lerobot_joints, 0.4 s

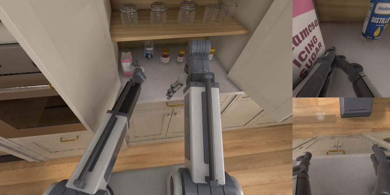R joints 10 115 17 0 -115 -100, 440 -240 168, 0 0 -100, 0 100 0, 126, tips 0 -75 146, 12 74 147, -12 74 147. L joints -20 81 195 -51 -25 143, 848 -30 38, 92 2 -40, 0 -100 -6, 0, tips 0 -17 141, 12 -19 157, -12 -18 157. Torso joints 633. Camera 36 -10 683, 61 -7 -79, -12 -99 0
{"right_j1.pos": 10.1, "right_j2.pos": 115.0, "right_j3.pos": 16.6, "right_j4.pos": 0.0, "right_j5.pos": -115.0, "right_j6.pos": -100.1, "right_grip.pos": 100, "right_thumb_x.pos": 0.0, "right_thumb_y.pos": -74.9, "right_thumb_z.pos": 145.6, "right_index_x.pos": 11.5, "right_index_y.pos": 73.6, "right_index_z.pos": 146.7, "right_middle_x.pos": -11.5, "right_middle_y.pos": 73.6, "right_middle_z.pos": 146.7, "left_j1.pos": -19.7, "left_j2.pos": 81.4, "left_j3.pos": 195.5, "left_j4.pos": -51.1, "left_j5.pos": -25.1, "left_j6.pos": 143.2, "left_grip.pos": 0, "left_thumb_x.pos": 0.0, "left_thumb_y.pos": -16.7, "left_thumb_z.pos": 141.4, "left_index_x.pos": 11.5, "left_index_y.pos": -19.2, "left_index_z.pos": 157.4, "left_middle_x.pos": -11.5, "left_middle_y.pos": -18.1, "left_middle_z.pos": 157.2, "t1.pos": 633.0}

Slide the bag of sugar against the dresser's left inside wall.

{"right_j1.pos": 10.1, "right_j2.pos": 115.0, "right_j3.pos": 16.6, "right_j4.pos": 0.0, "right_j5.pos": -115.0, "right_j6.pos": -100.1, "right_grip.pos": 100, "right_thumb_x.pos": 0.0, "right_thumb_y.pos": -74.9, "right_thumb_z.pos": 145.6, "right_index_x.pos": 11.5, "right_index_y.pos": 73.6, "right_index_z.pos": 146.8, "right_middle_x.pos": -11.5, "right_middle_y.pos": 73.6, "right_middle_z.pos": 146.8, "left_j1.pos": -17.7, "left_j2.pos": 81.5, "left_j3.pos": 201.4, "left_j4.pos": -54.1, "left_j5.pos": -28.0, "left_j6.pos": 147.5, "left_grip.pos": 0, "left_thumb_x.pos": 0.0, "left_thumb_y.pos": -33.4, "left_thumb_z.pos": 126.1, "left_index_x.pos": 11.5, "left_index_y.pos": -14.0, "left_index_z.pos": 156.5, "left_middle_x.pos": -11.5, "left_middle_y.pos": -12.5, "left_middle_z.pos": 156.2, "t1.pos": 633.0}
